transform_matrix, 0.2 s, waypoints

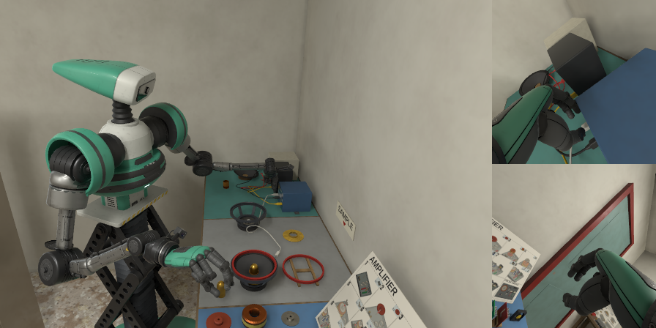R 534 -321 345, 76 -17 -63, 65 7 76, 29, tips 15 25 124, 23 68 125, 6 69 126, -10 40 66, -21 39 59. L 335 708 77, 7 12 -99, 37 -92 -9, 25, tips 16 -27 124, 24 -67 126, 6 -66 126, -10 -40 60, -21 -39 54. Base. Camera 800 -840 886, -35 85 -38, 92 39 2
right matrix: 0.084 0.650 0.755 0.534 0.983 0.070 -0.169 -0.321 -0.162 0.757 -0.633 0.345; gripper: 0.029; thumb: 0.015 0.025 0.124; index: 0.023 0.068 0.125; middle: 0.006 0.069 0.126; ring: -0.010 0.040 0.066; little: -0.021 0.039 0.059
left matrix: 0.926 0.371 0.072 0.335 0.362 -0.924 0.121 0.708 0.111 -0.086 -0.990 0.077; gripper: 0.025; thumb: 0.016 -0.027 0.124; index: 0.024 -0.067 0.126; middle: 0.006 -0.066 0.126; ring: -0.010 -0.040 0.060; little: -0.021 -0.039 0.054
base: 0.000 0.000 0.000

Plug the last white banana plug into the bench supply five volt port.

right matrix: 0.084 0.650 0.755 0.534 0.983 0.069 -0.169 -0.321 -0.162 0.757 -0.633 0.345; index: 0.023 0.069 0.125; little: -0.021 0.039 0.060
left matrix: 0.950 0.305 0.063 0.332 0.297 -0.949 0.110 0.698 0.094 -0.085 -0.992 0.115; gripper: 0.021; thumb: 0.015 -0.028 0.125; index: 0.024 -0.065 0.125; middle: 0.006 -0.065 0.126; ring: -0.010 -0.040 0.064; little: -0.020 -0.039 0.057
